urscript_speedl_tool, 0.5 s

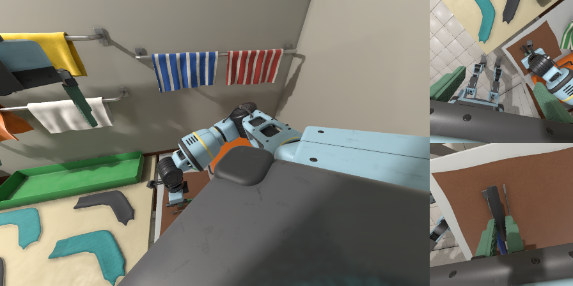R -147 582 306, 1 100 1, -26 -1 97, 15. L -266 138 181, 0 100 0, 58 0 81, 110. Base. Head -54 40. Camera 1417, 0 64 76, 100 0 0

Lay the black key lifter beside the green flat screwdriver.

speedl(in_tool([-0.008, -0.001, 0.038, -0.02, 0.00, 0.00]), a=5) # right
rq_move(255) # right
speedl(in_tool([0.000, 0.000, 0.000, 0.00, 0.00, 0.00]), a=5) # left
rq_move(0) # left
set_base([0.000, 0.000, 0.000])
set_head([0.00, 0.00])
